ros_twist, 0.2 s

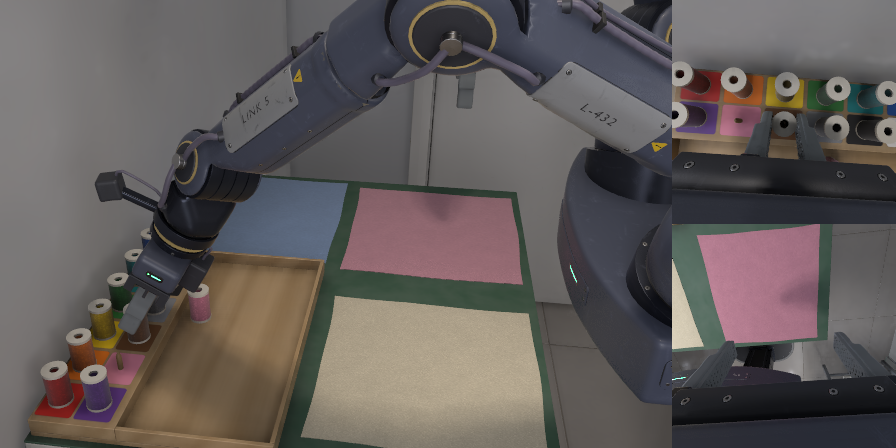R 315 -202 221, 0 0 -100, 0 -100 0, 110. L 678 171 58, 50 0 -87, 0 -100 0, 25. Base. Camera 365 810 570, 11 -86 -50, -99 -13 1

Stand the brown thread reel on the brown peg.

right_twist: {linear: {x: 0.000, y: 0.000, z: 0.000}, angular: {x: 0.00, y: 0.00, z: 0.00}}
right_gripper: {position: 0.110}
left_twist: {linear: {x: 0.000, y: 0.000, z: 0.000}, angular: {x: 0.00, y: 0.00, z: 0.00}}
left_gripper: {position: 0.036}
cmd_vel: {linear: {x: 0.000, y: 0.000}, angular: {z: 0.00}}
